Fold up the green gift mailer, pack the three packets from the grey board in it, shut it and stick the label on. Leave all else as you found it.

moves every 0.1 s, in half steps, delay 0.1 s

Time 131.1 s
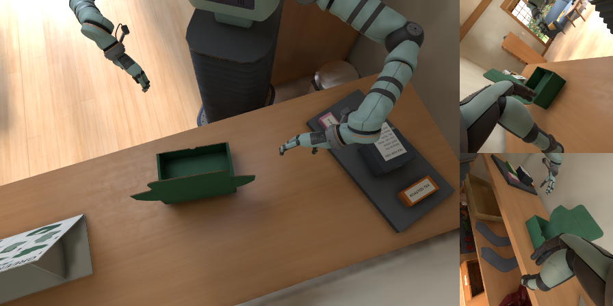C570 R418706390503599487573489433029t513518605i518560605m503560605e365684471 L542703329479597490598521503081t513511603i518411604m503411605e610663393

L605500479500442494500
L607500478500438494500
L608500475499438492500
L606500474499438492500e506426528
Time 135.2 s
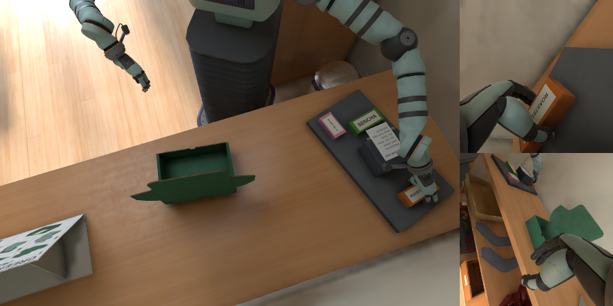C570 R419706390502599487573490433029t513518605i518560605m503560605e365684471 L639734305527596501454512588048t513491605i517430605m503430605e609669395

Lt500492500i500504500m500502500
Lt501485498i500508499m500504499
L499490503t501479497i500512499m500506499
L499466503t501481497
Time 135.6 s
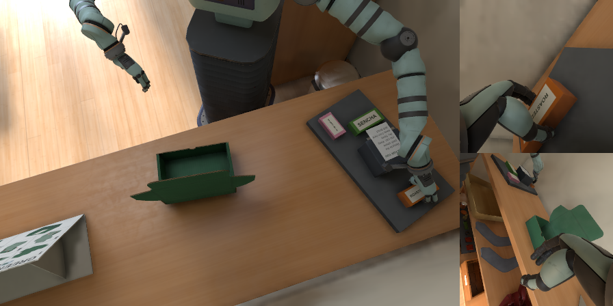C570 R419706390502599487573490433029t513518605i518560605m503560605e365684471 L639734305527596501454512588046t513489605i518431605m503431605e609669395

L499434503500502500500t501480496i500514498m500509498
L499404503500514500500
L493388505500526500500e523424521
L467392510498534501500m500508499e522414530
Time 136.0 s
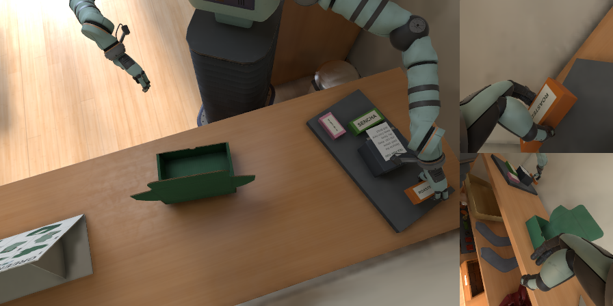C570 R419706390502599487573490433029t513518605i518560605m503560605e365684471 L639719305527596500460512591044t513489605i518432605m503431605e613661397

L437412519498538501500
L407452526500536500500
L387484529503534501500
L379500530501534502500
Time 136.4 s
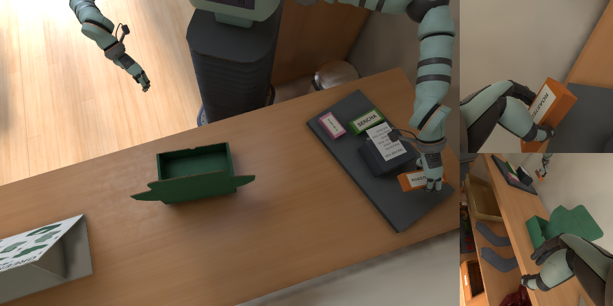C570 R419706390502599487573490433029t513518605i518560605m503560605e365685471 L624704308527596492486512598044t513489604i518432605m503432605e616644405

L377504530501532502500
L377504530501532502500
L379504530501532502500
L379504531501532502500
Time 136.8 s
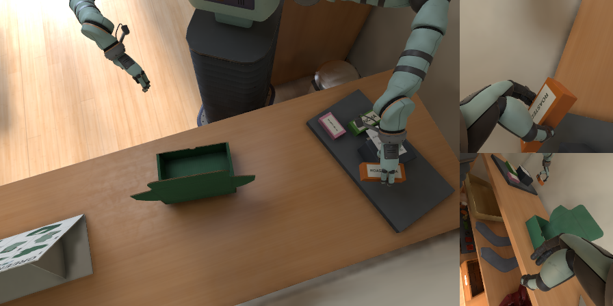C570 R419706390502599487573490433029t513518605i518560605m503560605e365685471 L597706314524596486510512599044t513489604i518432605m503432605e616639407

L377502530501534502500
L379502530501534502500
L379504530501532502500
L379504530501532502500
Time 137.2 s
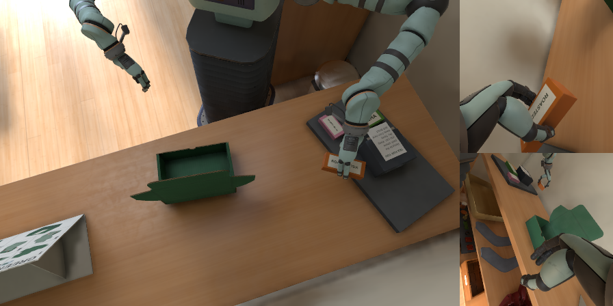C570 R419706390502599487573490433029t513518605i518560605m503560605e365684471 L571707319520596481533512594044t513489604i518432605m503432605e616644404

L381504529501532502500
L381504531501532502500
L381502531498532501500
L381502529498532501500
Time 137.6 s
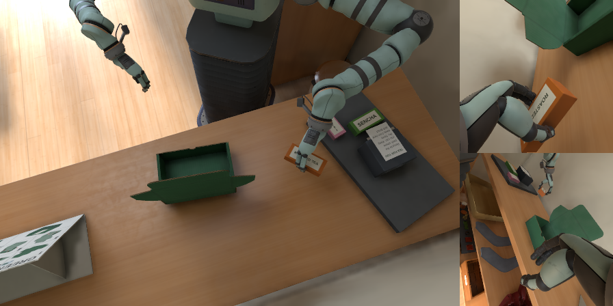C570 R419706390502599487573490433029t513518605i518560605m503560605e365684471 L544709325515596477555511583044t513489604i518432605m503432605e613656397

L380502527501532502500t502480496i499513498
L380502521501532502500
L380502510501532502500
L380502497501532502500
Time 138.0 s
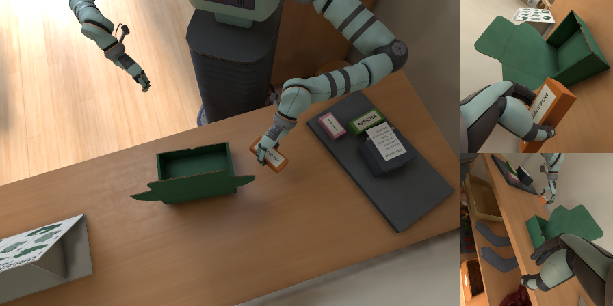C570 R419706390502599487573490433029t513518605i518560605m503560605e365684471 L517710329508596474573512567044t514489604i517432605m503432605e602669385

L381500488500532500500
L382500486500532500500
L381500484499532503500
L382500481499530503500
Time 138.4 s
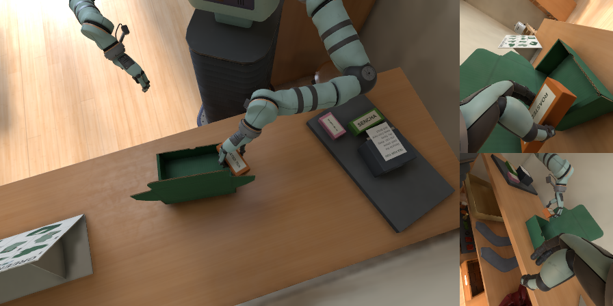C570 R418706390502599487573490433029t513518605i518560605m503560605e365684471 L490711326502596473587511547044t514489604i517432605m503432605e582676373

L382500481501530502500
L384500481501532502500
L387508482499530503500
L400534483499524503500
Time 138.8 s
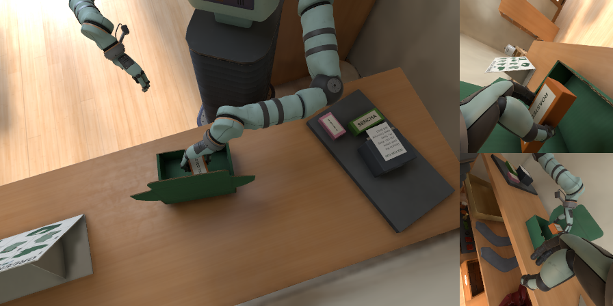C570 R418706390502599487573490433029t513518605i518560605m503560605e365684471 L464712321496596474596511525044t514489604i517432605m503432605e559677365

L422562486499518503500
L453584489
L479596495499502503500
L495582498
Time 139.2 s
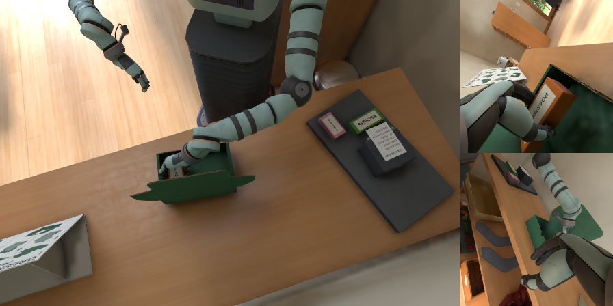C570 R418706390503599487573489433029t513518605i518560605m503560605e365684471 L448727319492596475598511514044t514489604i517432605m503432605e539681366

L501560497498498501500
L502532499t500480496
hold
hold
